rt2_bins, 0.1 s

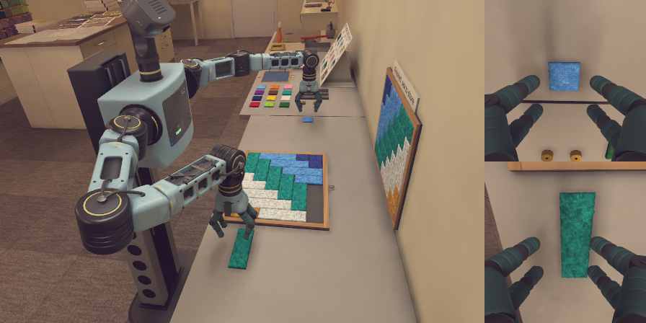R 321 -241 66, 0 0 -100, 100 0 0, 51, tips 19 -34 131, 19 34 131, -19 34 131, -19 -34 131. L 499 576 65, 0 0 -100, -100 -1 0, 52, tips 19 33 131, 19 -34 131, -19 -34 131, -19 33 131. Base. Camera 510 -901 711, -19 82 -53, 98 18 -7

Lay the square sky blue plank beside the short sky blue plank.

0 128 128 128 128 128 128 138 128 128 128 128 128 128 128 128 128 128 128 128 128 127 127 128 128 128 138 128 128 128 128 128 128 128 128 128 128 128 128 128 128 128
